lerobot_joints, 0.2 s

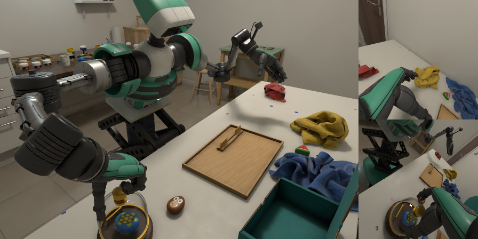R joints 127 77 -104 65 128 -105 -102, 479 -497 113, 1 -1 -100, -11 99 -1, 86, tips 15 -4 125, 24 97 125, 7 97 125, -10 40 66, -22 39 59. L joints 39 57 7 139 51 -95 109, 521 256 207, 52 -57 -64, -62 -76 18, 96, tips 15 12 123, 21 -106 124, 4 -106 125, -13 -107 122, -28 -104 102. Torso joints 112. Base. Camera 781 -679 469, -55 69 -46, 78 63 0
{"right_j1.pos": 127.2, "right_j2.pos": 76.6, "right_j3.pos": -104.2, "right_j4.pos": 64.6, "right_j5.pos": 127.9, "right_j6.pos": -105.3, "right_j7.pos": -102.1, "right_grip.pos": 89, "right_thumb_x.pos": 14.8, "right_thumb_y.pos": -3.6, "right_thumb_z.pos": 124.7, "right_index_x.pos": 24.1, "right_index_y.pos": 97.0, "right_index_z.pos": 125.5, "right_middle_x.pos": 6.7, "right_middle_y.pos": 97.2, "right_middle_z.pos": 125.2, "right_ring_x.pos": -10.1, "right_ring_y.pos": 40.1, "right_ring_z.pos": 65.7, "right_little_x.pos": -21.7, "right_little_y.pos": 39.4, "right_little_z.pos": 59.2, "left_j1.pos": 39.0, "left_j2.pos": 56.8, "left_j3.pos": 7.3, "left_j4.pos": 139.4, "left_j5.pos": 51.0, "left_j6.pos": -94.8, "left_j7.pos": 108.6, "left_grip.pos": 100, "left_thumb_x.pos": 15.0, "left_thumb_y.pos": 12.0, "left_thumb_z.pos": 123.1, "left_index_x.pos": 21.1, "left_index_y.pos": -105.6, "left_index_z.pos": 124.2, "left_middle_x.pos": 4.0, "left_middle_y.pos": -106.2, "left_middle_z.pos": 125.3, "left_ring_x.pos": -12.6, "left_ring_y.pos": -106.9, "left_ring_z.pos": 121.5, "left_little_x.pos": -28.1, "left_little_y.pos": -104.4, "left_little_z.pos": 102.2, "t1.pos": 112.4, "forward.pos": 0.0, "left.pos": 0.0, "turn_left.pos": 0.0}

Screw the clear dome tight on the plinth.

{"right_j1.pos": 126.6, "right_j2.pos": 76.7, "right_j3.pos": -104.3, "right_j4.pos": 64.7, "right_j5.pos": 128.0, "right_j6.pos": -104.7, "right_j7.pos": -102.5, "right_grip.pos": 80, "right_thumb_x.pos": 14.8, "right_thumb_y.pos": 0.3, "right_thumb_z.pos": 124.7, "right_index_x.pos": 24.1, "right_index_y.pos": 92.1, "right_index_z.pos": 125.5, "right_middle_x.pos": 6.7, "right_middle_y.pos": 92.0, "right_middle_z.pos": 125.2, "right_ring_x.pos": -10.1, "right_ring_y.pos": 40.1, "right_ring_z.pos": 65.8, "right_little_x.pos": -21.4, "right_little_y.pos": 39.4, "right_little_z.pos": 59.3, "left_j1.pos": 39.0, "left_j2.pos": 56.8, "left_j3.pos": 7.3, "left_j4.pos": 139.4, "left_j5.pos": 51.0, "left_j6.pos": -94.8, "left_j7.pos": 108.6, "left_grip.pos": 100, "left_thumb_x.pos": 15.0, "left_thumb_y.pos": 12.0, "left_thumb_z.pos": 123.1, "left_index_x.pos": 21.1, "left_index_y.pos": -105.6, "left_index_z.pos": 124.2, "left_middle_x.pos": 4.0, "left_middle_y.pos": -106.2, "left_middle_z.pos": 125.3, "left_ring_x.pos": -12.6, "left_ring_y.pos": -106.9, "left_ring_z.pos": 121.5, "left_little_x.pos": -28.1, "left_little_y.pos": -104.4, "left_little_z.pos": 102.2, "t1.pos": 112.4, "forward.pos": -0.1, "left.pos": 0.0, "turn_left.pos": 0.0}
